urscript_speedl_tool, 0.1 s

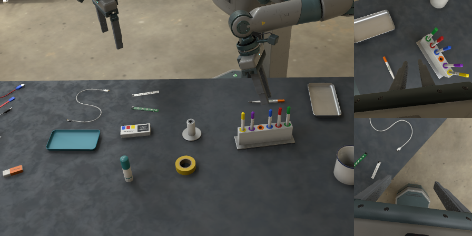R -319 883 1402, 0 100 0, -50 0 87, 128. L 205 950 1082, 29 92 -25, -34 -15 -93, 30. Camera 1046, -6 68 73, 100 9 0

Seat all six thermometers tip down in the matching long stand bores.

speedl(in_tool([0.000, -0.001, 0.000, 0.00, 0.00, 0.00]), a=5) # right
rq_move(0) # right
speedl(in_tool([0.006, -0.071, 0.024, 0.14, -0.43, -0.19]), a=5) # left
rq_move(196) # left
